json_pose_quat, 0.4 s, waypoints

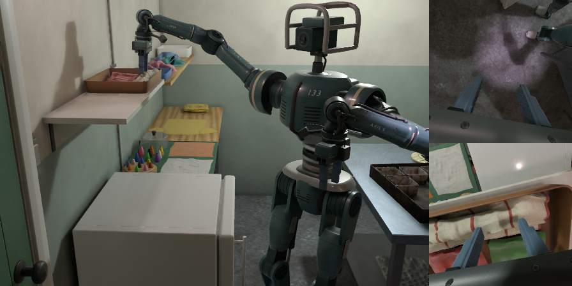R 402 -595 509, 5 -6 -100, 70 72 0, 55. L 368 310 294, 0 -1 -100, -100 -8 0, 56. Base. Camera 1318 919 773, -62 -72 -32, -76 65 0
{"right": {"position": [0.402, -0.595, 0.509], "rotation": [0.036, 0.375, 0.926, -0.015], "gripper": 0.055}, "left": {"position": [0.368, 0.310, 0.294], "rotation": [0.003, 0.735, -0.679, 0.001], "gripper": 0.056}, "base": [0.000, 0.000, 0.000]}

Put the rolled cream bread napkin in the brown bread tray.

{"right": {"position": [0.402, -0.595, 0.502], "rotation": [0.030, 0.375, 0.926, -0.012]}}
